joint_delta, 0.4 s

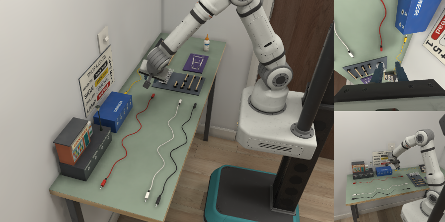R joints -21 25 114 127 -49 -29, 572 50 160, 30 -53 -80, 95 7 31, 31. Torso joints 495. Camera 233 1211 971, 17 -75 -64, -97 -23 1

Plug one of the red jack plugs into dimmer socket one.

R521630405520374437500
